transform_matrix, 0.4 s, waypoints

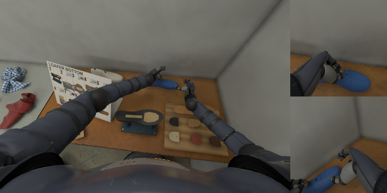R 606 -240 89, 71 47 -53, 55 -83 0, 60, tips 15 9 124, 24 85 126, 7 85 125, -10 40 66, -21 39 60. L 671 -107 81, 18 -62 -77, -95 -31 3, 5, tips 16 -30 125, 16 -55 127, 6 -44 67, -10 -41 60, -22 -40 54. Base. Camera 117 1 745, 51 1 -86, 1 -100 0
right matrix: 0.446 0.551 0.705 0.606 0.290 -0.834 0.469 -0.240 0.847 -0.004 -0.532 0.089; gripper: 0.060; thumb: 0.015 0.009 0.124; index: 0.024 0.085 0.126; middle: 0.007 0.085 0.125; ring: -0.010 0.040 0.066; little: -0.021 0.039 0.060
left matrix: 0.254 -0.950 0.180 0.671 -0.724 -0.310 -0.616 -0.107 0.641 0.026 -0.767 0.081; gripper: 0.005; thumb: 0.016 -0.030 0.125; index: 0.016 -0.055 0.127; middle: 0.006 -0.044 0.067; ring: -0.010 -0.041 0.060; little: -0.022 -0.040 0.054
base: 0.000 0.000 0.000

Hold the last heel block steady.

right index: 0.024 0.084 0.126
left matrix: 0.254 -0.950 0.179 0.671 -0.724 -0.310 -0.616 -0.107 0.641 0.026 -0.767 0.080; gripper: 0.021; thumb: 0.016 -0.021 0.124; index: 0.015 -0.071 0.125; middle: 0.006 -0.043 0.072; ring: -0.010 -0.039 0.064; little: -0.022 -0.040 0.057
